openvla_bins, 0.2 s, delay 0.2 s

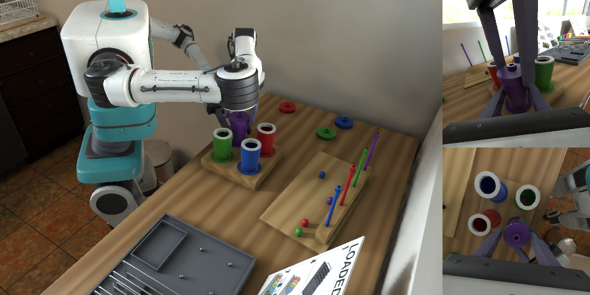R 60 -99 1092, -1 78 62, -90 -27 33, 78. L 62 -51 1121, 39 78 -49, -91 25 -33, 56. Base. Camera 1578, 1 -79 -62

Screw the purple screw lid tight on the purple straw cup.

128 128 128 128 127 127 75 128 128 128 128 128 128 92 128 128 128
